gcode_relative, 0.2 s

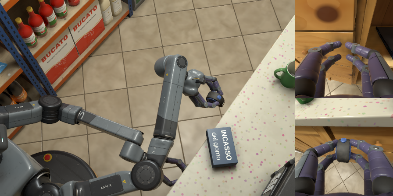R 779 -476 343, 26 -76 -59, -96 -22 -14, 25, tips 22 -21 174, 22 23 175, -22 23 175, -22 -22 174. L 474 -543 121, 25 -92 -29, -97 -23 -12, 9, tips 22 12 172, 22 -16 176, -22 -16 176, -22 16 176. Camera 134 -657 1694, 32 28 -91, 60 -80 -3

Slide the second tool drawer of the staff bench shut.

T1 G91 G1 X-0.3 Y-0.8 Z0.0 A0.0 B0.0 C-0.1 S10.5
T2 G91 G1 X-0.6 Y-4.1 Z-0.2 A0.0 B0.0 C-0.1 S25.0
T2 M100 (thumb) -0.3 1.4 0.5
